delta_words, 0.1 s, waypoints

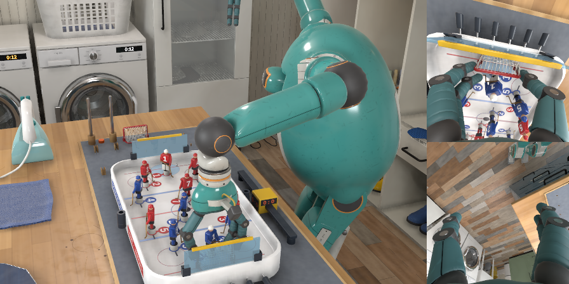R 80 405 1886, -1 100 0, -13 0 -99, 126, tips 0 -75 146, 12 74 147, -12 74 147. L 9 628 849, 1 100 -1, -89 0 -45, 67, tips 0 45 146, 12 -44 147, -12 -35 147. Base. Camera 718, 0 43 90, 100 -1 0

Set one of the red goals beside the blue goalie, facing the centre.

R near 1 L down 2 close 15t500494500i500507500m500500500 B500499500
